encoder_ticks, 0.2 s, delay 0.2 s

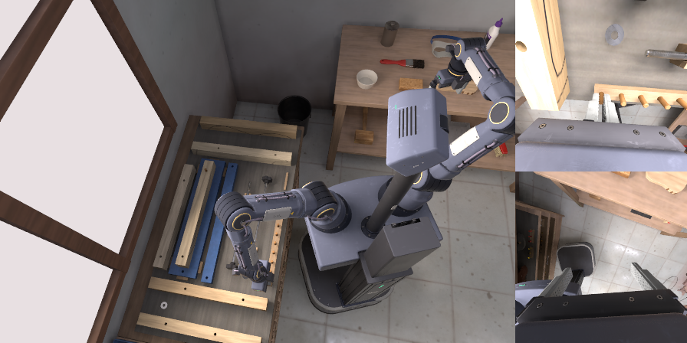R joints 9 -1 -4 98 -20 79 -10, 354 -371 400, 0 0 -100, 0 -100 0, 110. L joints 104 35 -16 119 29 19 -75, -110 433 49, -8 -20 -98, 92 -38 0, 8. Torso joints 595. Base. Camera -368 391 1517, 46 -1 -89, -20 -98 -9
2153,2034,1998,3165,1821,2946,1930,110,3236,2446,1866,3405,2373,2264,1195,8,595,0,0,2048

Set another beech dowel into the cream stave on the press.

2153,2034,1998,3165,1822,2946,1929,110,3218,2403,1837,3418,2351,2296,1208,0,595,0,0,2048
